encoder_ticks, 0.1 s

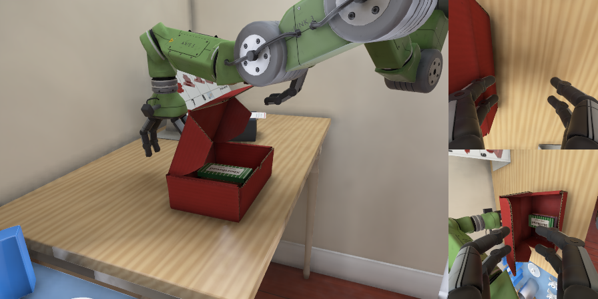R joints -61 -41 51 122 95 131 -5, 351 -18 238, 67 0 -74, -74 0 -67, 42, tips 18 -29 146, 18 29 146, -18 29 147, -18 -30 146. L joints -22 25 29 44 42 -122 -116, 579 -4 73, 0 0 -100, 100 0 0, 91, tips 19 53 146, 18 -55 147, -18 -52 147, -18 53 147. Torso joints 731. Base. Camera 154 637 357, 38 -86 -35, -92 -39 -3
1356,1577,2626,3434,3133,3536,1992,42,18,-29,146,18,29,146,-18,29,147,-18,-30,146,1796,2337,2379,2547,2524,660,733,91,19,53,146,18,-55,147,-18,-52,147,-18,53,147,731,0,0,2048

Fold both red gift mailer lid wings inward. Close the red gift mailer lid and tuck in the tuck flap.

1354,1579,2626,3431,3131,3537,1993,41,18,-29,146,18,29,146,-18,29,146,-18,-29,146,1796,2334,2380,2550,2523,662,733,92,18,53,146,18,-55,148,-18,-53,147,-18,53,147,731,0,0,2048
